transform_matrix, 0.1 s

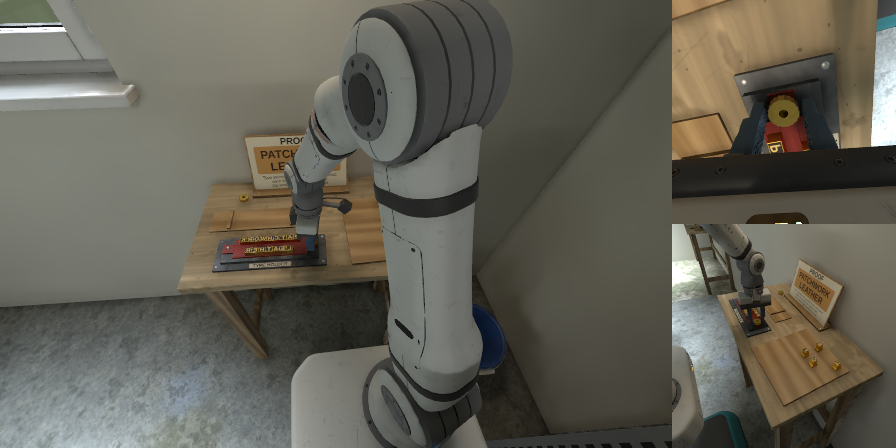R 442 156 841, 1 1 -100, -99 17 -1, 35. Camera 0 141 1419, 65 -7 -76, -11 -99 0
matrix: -0.168 -0.986 0.008 0.442 -0.986 0.168 0.005 0.156 -0.007 -0.007 -1.000 0.841; gripper: 0.035

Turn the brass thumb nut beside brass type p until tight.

matrix: 0.353 -0.936 0.006 0.442 -0.936 -0.353 -0.002 0.156 0.004 -0.005 -1.000 0.841
